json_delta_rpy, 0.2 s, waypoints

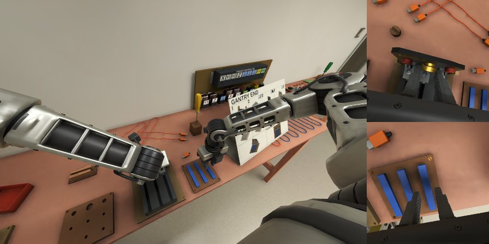R 338 -256 46, 0 0 -100, 0 -100 0, 27. L 394 -21 119, 53 1 -85, 0 -100 -1, 25. Base. Camera 117 -34 536, 70 -31 -64, -41 -91 0

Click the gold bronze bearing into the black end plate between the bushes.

{"right": {"position": {"x": 0.1, "y": -0.1, "z": -0.2}}, "left": {"position": {"x": 3.2, "y": -0.5, "z": 1.0}, "rotation": {"roll": -0.1, "pitch": -0.4, "yaw": 0.1}, "grip": 0.00}, "base": {"forward": -0.1, "left": 0.0, "turn_left": 0.0}}
